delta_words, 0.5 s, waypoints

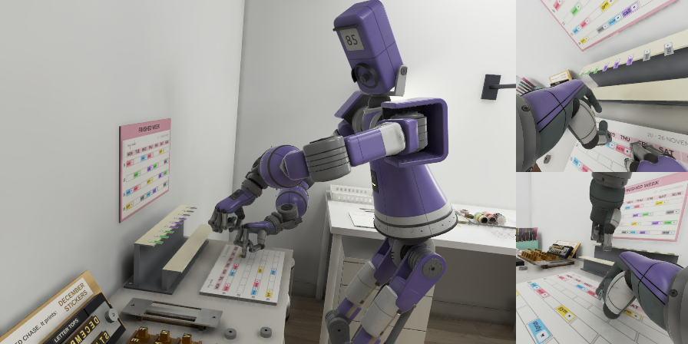R -5 483 1075, -29 72 -63, -85 -49 -17, 0, tips 21 44 80, 18 46 124, 6 43 74, -10 40 66. L -62 409 1045, -4 100 -5, 84 6 53, 10, tips 18 -29 107, 18 -65 108, 7 -43 74, -10 -40 66. Base. Camera 519, 2 21 98, 100 -8 0

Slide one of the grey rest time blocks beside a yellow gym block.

R right 31 up 12 away 21 ccw 5t500500500i499501501m500500500r500500500 L left 55 up 71 away 22 ccw 45 tipleft 1 open 1t500501500i500500500m500500500r500500500 B499500500
